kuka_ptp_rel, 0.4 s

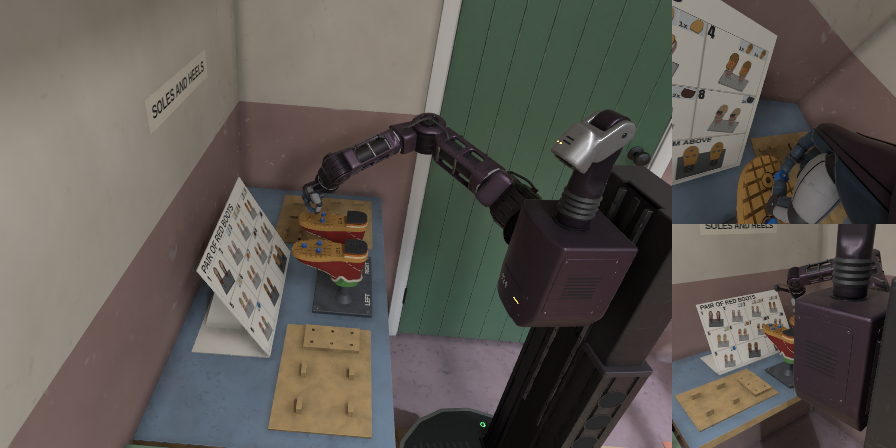R joints 119 61 -131 93 65 -76 97, 525 -418 965, 0 0 -100, 49 -87 0, 3, tips 15 27 90, 15 48 92, 6 38 53, -9 36 47, -18 35 43. Torso joints 629. Base. Camera 585 691 1676, -10 -82 -56, -100 8 6

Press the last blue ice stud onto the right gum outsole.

PTP_REL {A1 -0.55, A2 0.08, A3 0.00, A4 -0.95, A5 -0.09, A6 0.01, A7 0.54}
GRIP(0.0)
SET_index({index_x 0.4, index_y -1.2, index_z -0.6})
